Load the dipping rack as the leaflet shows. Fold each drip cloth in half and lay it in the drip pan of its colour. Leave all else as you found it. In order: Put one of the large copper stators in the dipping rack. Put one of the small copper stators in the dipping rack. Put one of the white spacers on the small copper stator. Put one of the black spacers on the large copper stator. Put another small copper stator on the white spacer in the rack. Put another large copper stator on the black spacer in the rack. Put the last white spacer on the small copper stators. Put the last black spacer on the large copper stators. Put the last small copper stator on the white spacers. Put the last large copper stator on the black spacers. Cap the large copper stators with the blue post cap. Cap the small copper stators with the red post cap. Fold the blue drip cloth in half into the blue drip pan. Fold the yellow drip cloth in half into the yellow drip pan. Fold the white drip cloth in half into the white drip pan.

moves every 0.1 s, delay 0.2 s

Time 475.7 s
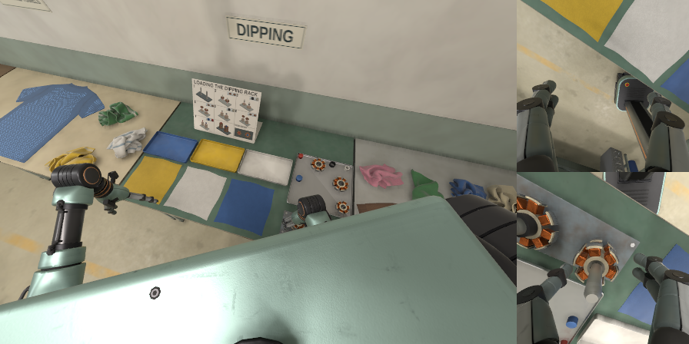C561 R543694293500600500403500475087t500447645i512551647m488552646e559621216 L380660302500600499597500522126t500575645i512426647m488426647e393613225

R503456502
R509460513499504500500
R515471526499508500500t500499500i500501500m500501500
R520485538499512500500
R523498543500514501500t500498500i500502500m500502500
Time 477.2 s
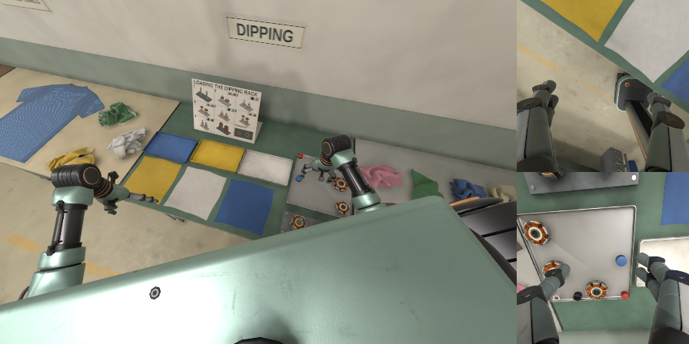C562 R568677343500600499406500534096t500443645i512556647m488556647e587621266 L380660302500600499597500522126t500575645i512426647m488426647e393613224

R520506542501515500500
R522508541501515500500
R523509542501515500500
R522508540501513499500
R518508535501508499500
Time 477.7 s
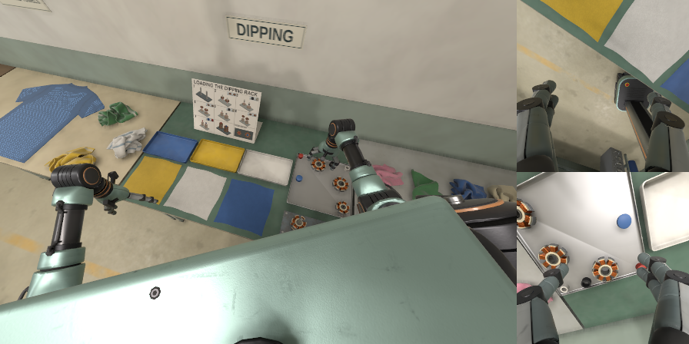C562 R580681366499600499419500558100t500441645i512558647m488558647e583615287 L380660302500600499597500522126t500575645i512426647m488426647e393613224

R514509527
R509507518
R505503510
R502500504
hold
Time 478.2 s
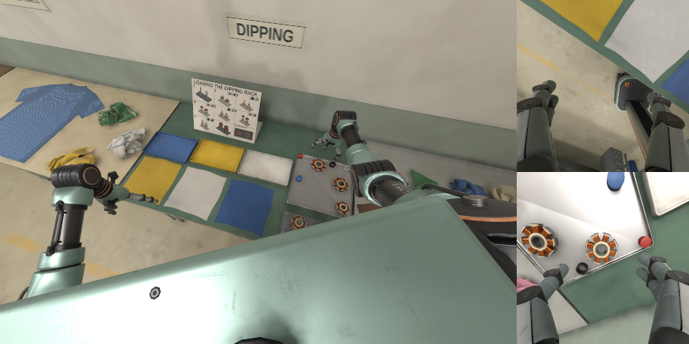C562 R586685379499600499423500564100t500441645i512558647m488558647e578605303 L380660301500600499597500522126t500575645i512426647m488426647e393613223

hold
hold
R500500499
R500504499e499503502 L500504499e501505502
R500511499e499511501 L500511499e501513502
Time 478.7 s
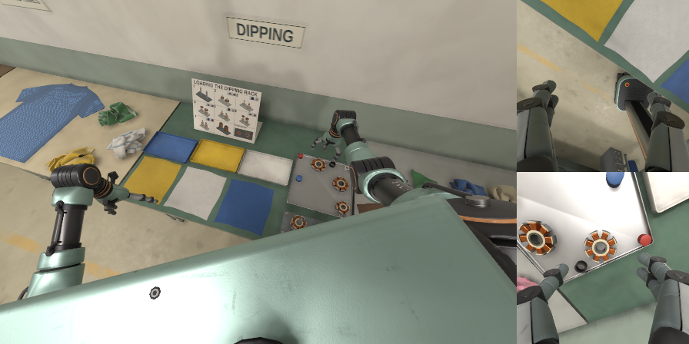C562 R586686380499600499423500564100t500441645i512558647m488558647e577605304 L380660302500600499597500522126t500575645i512426647m488426647e393613224

R500519498e499518502 L500520499e501520502
R500525498e498520503 L500525499e503524502
R500525499e497519504 L501525499e503524501
R500523499e498519503 L501523499e502523501
R500519499e499520502 L500519499e501521502
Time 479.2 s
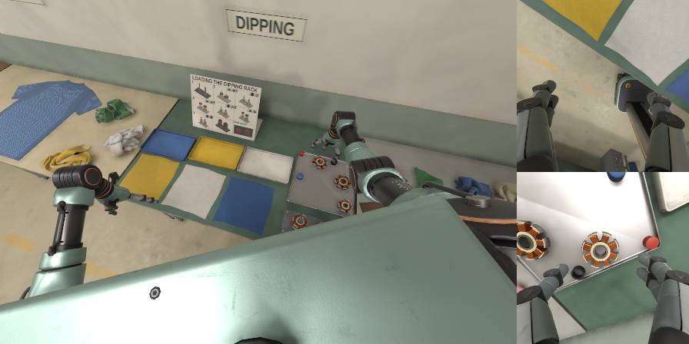C562 R586687380499600499423500564100t500441645i512558647m488558647e577605304 L380662302500600499597500522126t500575645i512426647m488426647e393614224

R500519499e500520501 L500519499e501521502
R501517498e501521500 L500517499e499521502
R501510498e502519499 L500511499e498517502
Re501509500
R500499499
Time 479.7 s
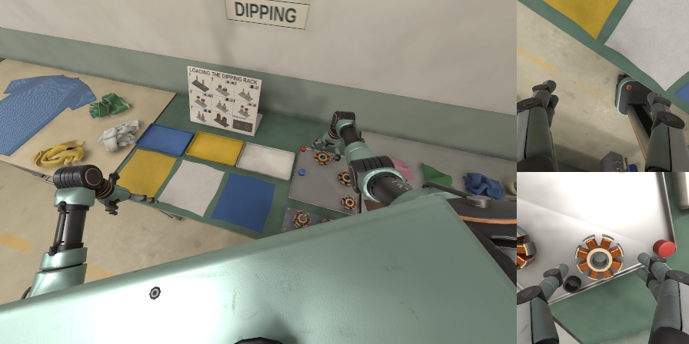C562 R586686379499600499423500564100t500441645i512558647m488558647e577605303 L380661302500600499597500522126t500575645i512426647m488426647e393613224

hold
hold
hold
R500501499
R501504499
R501507498
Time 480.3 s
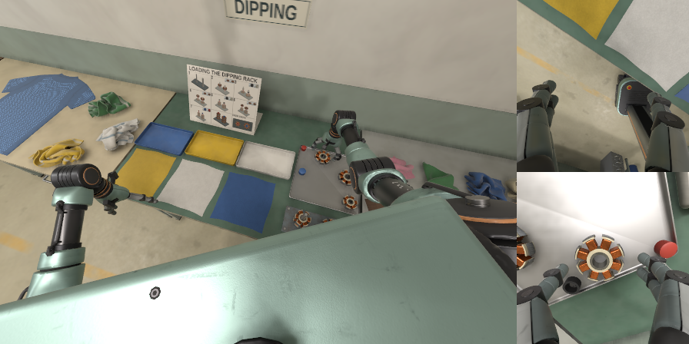C562 R586686380499600499423500564100t500441645i512558647m488558647e577605304 L380660302500600499597500522126t500575645i512426647m488426647e393613224

R501510498
R500513497
R500512498
R500509499
R500505499
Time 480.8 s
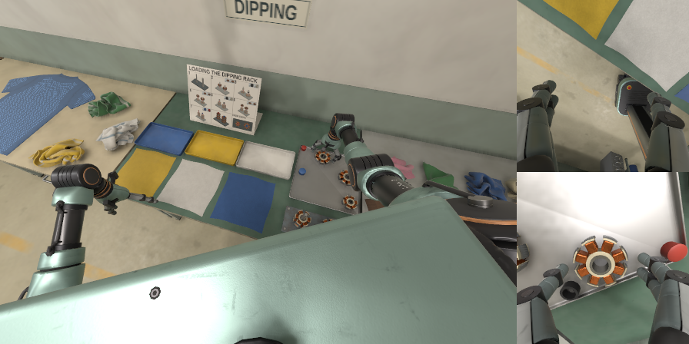C562 R587691379499600499423500564100t500441645i512558647m488558647e575603306 L380660302500600499597500522126t500575645i512426647m488426647e393613224

hold
hold
R501499498
hold
hold
hold
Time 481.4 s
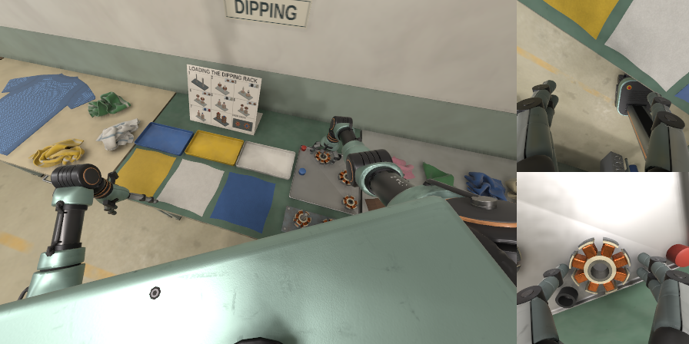C562 R587693379499600499423500564100t500441645i512558647m488558647e575602308 L380660302500600499597500522126t500575645i512426647m488426647e393613224

hold
R500498498
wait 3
Rt500506500i500497500m500496500
Rt500507500i500496500m500495500
Rt500506500m500495500
Ri500496500m500495500
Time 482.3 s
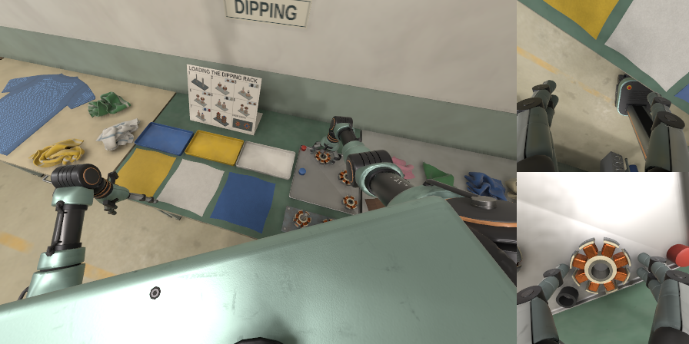C562 R587693379499600499423500564096t500443645i512557647m488556647e575602307 L380660302500600499597500522126t500575645i512426647m488426647e393613224

Ri500496500m500495500
Ri500496500m500495500
Rt500502500i500496500m500495500
Rt500503500i500496500m500495500
Rt500504500i500496500m500495500
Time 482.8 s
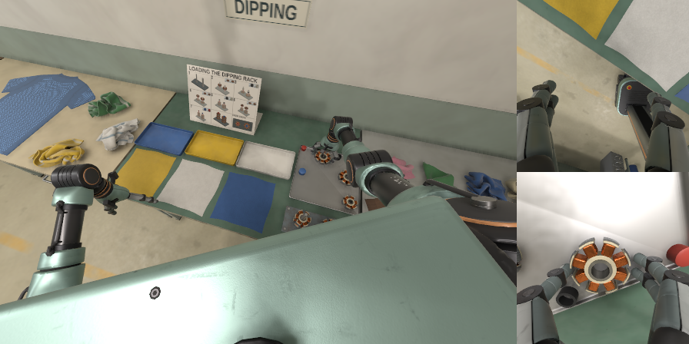C562 R587693379499600499423500564085t500447645i512550647m488549646e575602307 L380660302500600499597500522126t500575645i512426647m488426647e393613224

Rt500499500i500495500m500495500
Ri500495500m500495500
Ri500495500m500499500
Ri500495500m500501500
Rt500504500i500499500m500499500
Rt500513500i500494500m500492500
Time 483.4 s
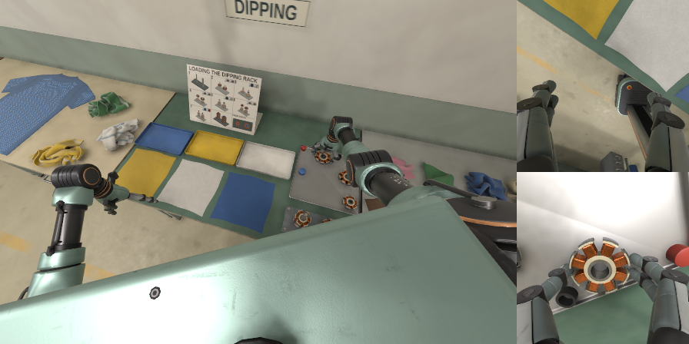C562 R587693379499600499423500564080t500447645i512544647m488545647e575602307 L380660302500600499597500522126t500575645i512426647m488426647e393613224

Rt500521499i500487499m500485499
Rt500526498i500481498m500481498
R500498498t500524498m500481498
R500494498t500525497i500481497m500480497e500497500 L500494499e501497502
R500486498e500488500 L501487499e501489502
R500476500t500524496i500481497m500480497e500479501 L500478499e500481502
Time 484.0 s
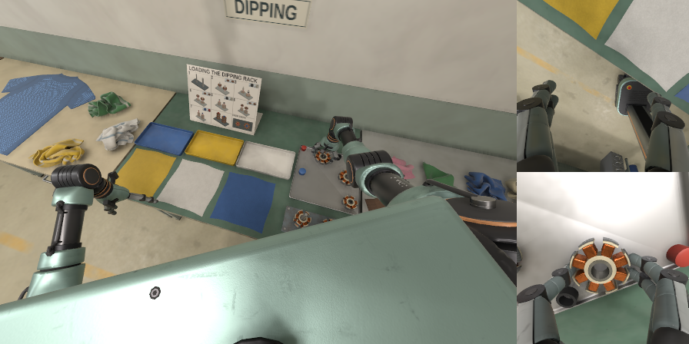C562 R587693379499600499423500564072t500453646i512542647m488542647e575603306 L380660301500600499597500522126t500575645i512426647m488426647e393613224

R500471499e501479499 L500473498e499477502
R500469498e502480497 L500472498e499477502
R500473497e501479499 L500475498e500478502
R500476499e499477502 L500478499e501479502
R499478499e499477503 L500479499e502480502
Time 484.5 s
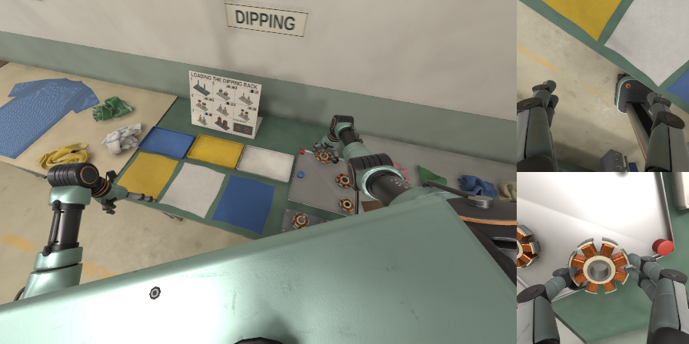C562 R587691379499600499423500564071t500454645i512542647m488542646e576604305 L380658302500600499597500522126t500575645i512426647m488426647e392613224

R499480499e497475504 L500482499e503481502
R500486498e496477506 L500488499e504485502
R500493499 L500496498
hold
hold
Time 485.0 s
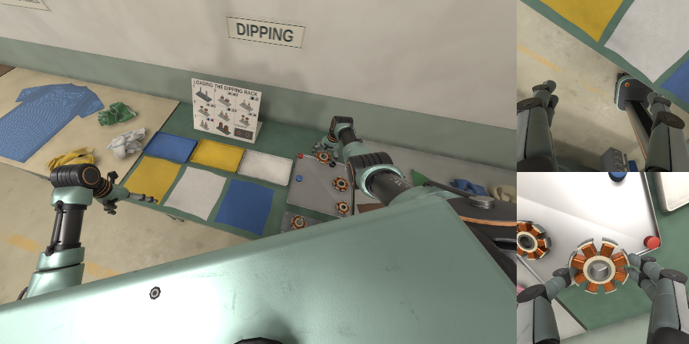C562 R587693379499600499423500564071t500454645i512542647m488542646e575603307 L380660302500600499597500522126t500575645i512426647m488426647e393613224

L500498499
hold
R500497496
R499496493500499500500
R499495487500497500500
R498493479500495500500
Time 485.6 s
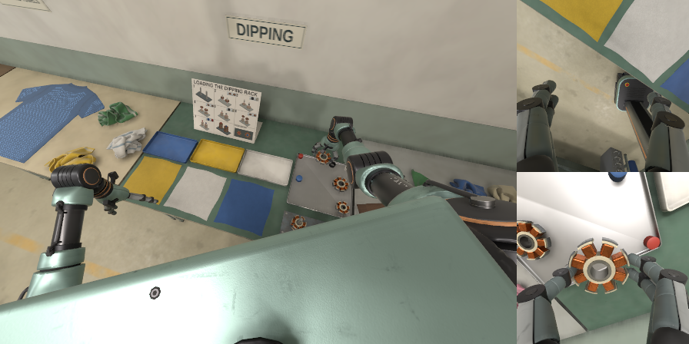C562 R587693378499600499423500564071t500454645i512542647m488542646e576604305 L380660301500600499597500522126t500575645i512426647m488426647e393613223

R497491470500493500500
R497488462500490500500
R496486456500489500500
R495486454500488501500
R494486454500488501500
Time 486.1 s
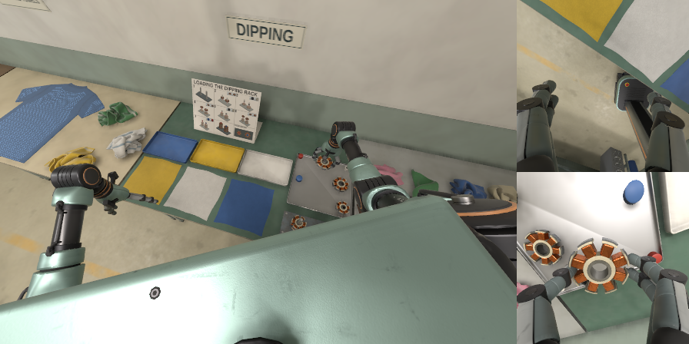C562 R585689365500600499416500554071t500454645i512542647m488542646e585615284 L380660301500600499597500522126t500575645i512426647m488426647e393613223

R495487454500488500500
R494487455500488500500
R495486456500488500500
R494485456500488501500
R494485455499488501500
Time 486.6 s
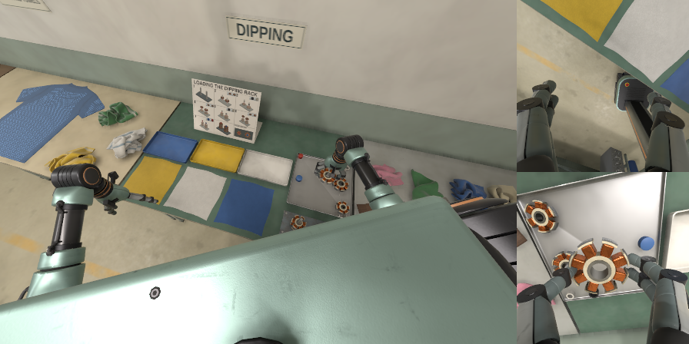C562 R582683342500600500406500535071t500454645i512542647m488542646e599615262 L380660302500600499597500522126t500575645i512426647m488426647e393613224

R493486455499488500500
R493486454500487500500
R493487455500488500500
R494488454499488500500
R494490454499488500500
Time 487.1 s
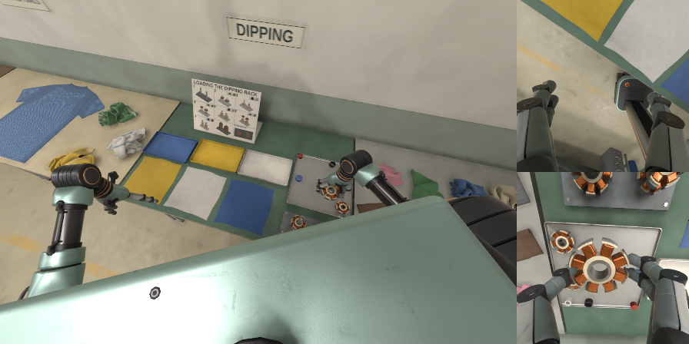C561 R579677319500600500401500513071t500454645i512542647m488542646e614604246 L380660302500600499597500522126t500575645i512426647m488426647e393613224

R495493454500488501500
R494496454500489501500
R494498455500491500500
R494501461500494500500
R496505468499497500500
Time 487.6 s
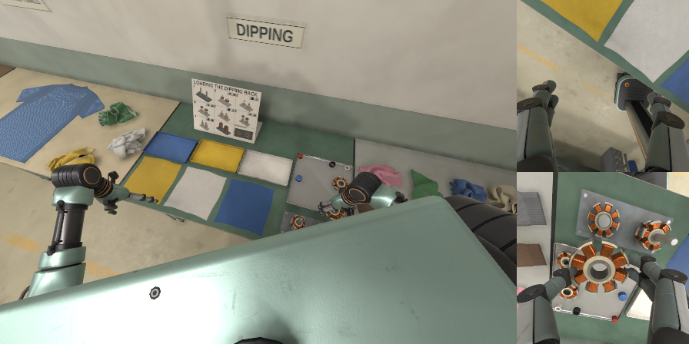C561 R575674296500600500400500492071t500454645i512542647m488542646e624588237 L380660302500600499597500522126t500575645i512426647m488426647e393613224

R498508479
R499509490
R500507497
hold
hold
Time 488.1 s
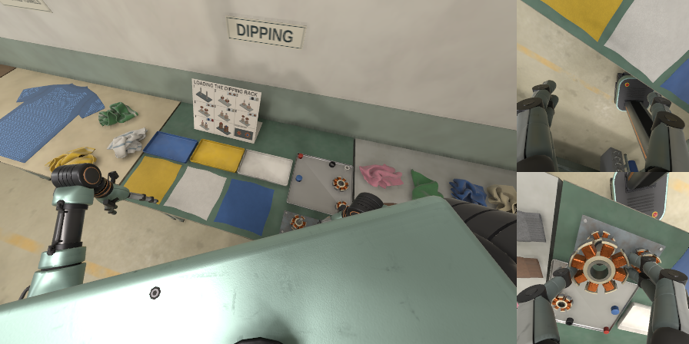C561 R574678285500600499401500488071t500454645i512542647m488542646e621589228 L380660302500600499597500522126t500575645i512426647m488426647e393613225

hold
hold
R500499499
R500501499
R500503499
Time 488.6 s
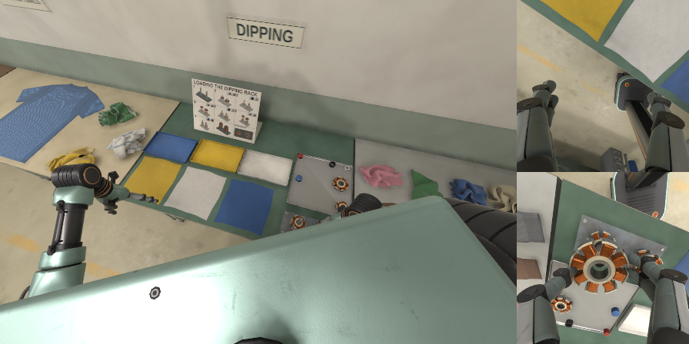C561 R574678285500600499401500488071t500454645i512542647m488542646e621590228 L380660302500600499597500522126t500575645i512426647m488426647e393613225

R499503499
R499502499
R500502499
R500502499
R500502499
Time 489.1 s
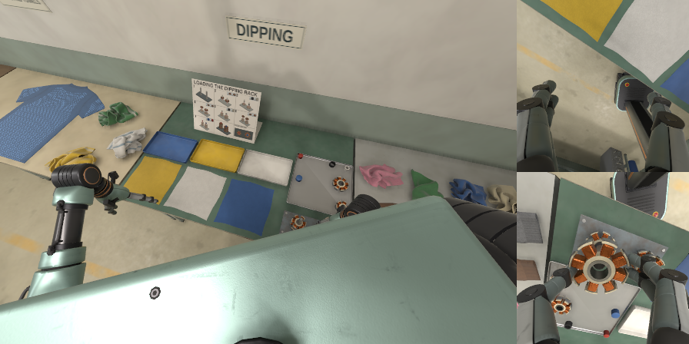C561 R574680285500600499401500488071t500454645i512542647m488542646e618592226 L380660302500600499597500522126t500575645i512426647m488426647e393613225

R500503499
R500503499
R499503499
R499504499
R500505499
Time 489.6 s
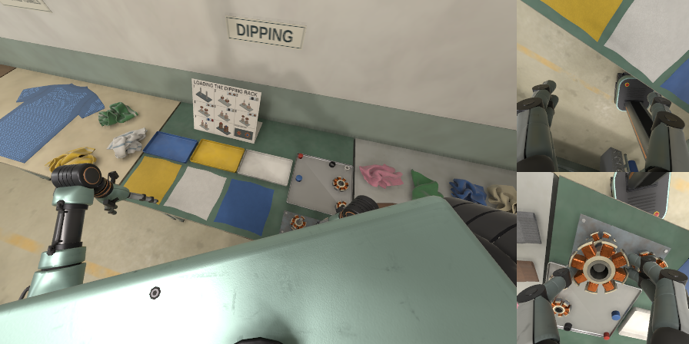C561 R574682285500600499401500488071t500454645i512542647m488542646e616595224 L380660302500600499597500522126t500575645i512426647m488426647e393613225

R500505499
R499504499
R499504499
R500504499
R500504499
